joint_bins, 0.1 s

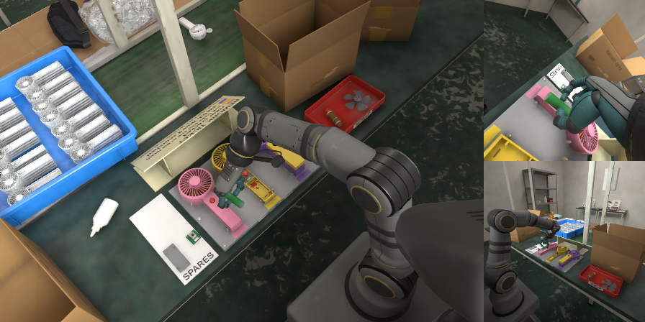R joints -11 9 -9 105 41 70 -105, 418 122 76, 1 0 -100, 0 100 0, 6, tips 14 25 91, 20 50 92, 5 38 53. Torso joints 334. Base. Camera -3 350 922, 47 -31 -83, -66 -74 -10

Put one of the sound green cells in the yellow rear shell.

135 131 124 129 127 132 117 0 128 128 128 128 128 128 128 128 128 128 128 128 128
